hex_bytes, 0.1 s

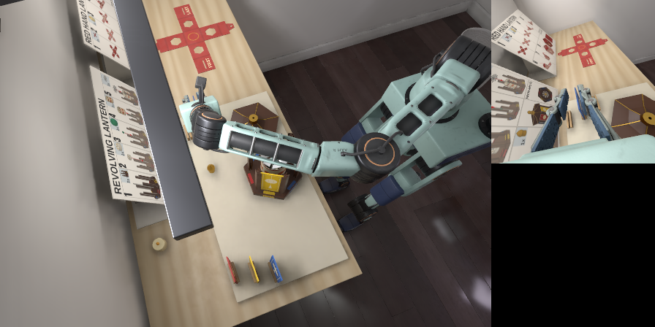R -175 715 542, -29 59 75, 94 2 35, 25. Base. Camera 893, -2 91 42, 100 3 0

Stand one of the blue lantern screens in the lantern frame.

7EC80182C800800800D19800800800
